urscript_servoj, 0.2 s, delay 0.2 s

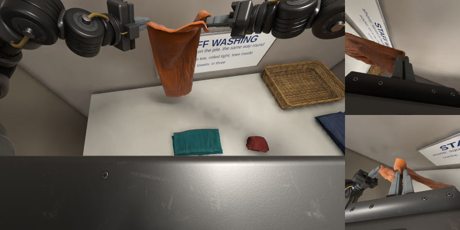R joints 110 53 -111 120 -11 -4 141, 578 -125 571, 51 80 -33, 51 -59 -62, 6. L joints 80 39 -61 131 -58 -47 33, 576 87 572, 79 -54 -29, 24 -17 96, 3. Torso joints 942. Base. Head 0 63. Camera 114 0 818, 45 0 -89, 0 -100 0
servoj([1.9165, 0.9308, -1.9302, 2.0873, -0.1849, -0.0717, 2.4680]) # right
rq_move(242) # right
servoj([1.3891, 0.6752, -1.0623, 2.2864, -1.0194, -0.8132, 0.5710]) # left
rq_move(249) # left
set_torso([0.942])
set_base([0.000, 0.000, 0.0000])
set_head([-0.0003, 1.0989])

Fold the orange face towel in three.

servoj([1.9167, 0.9336, -1.9323, 2.0549, -0.1808, 0.0061, 2.7199]) # right
rq_move(246) # right
servoj([1.3908, 0.6751, -1.0626, 2.2869, -1.0212, -0.8129, 0.5712]) # left
rq_move(255) # left
set_base([0.000, 0.000, -0.0001])
set_head([-0.0022, 1.0985])
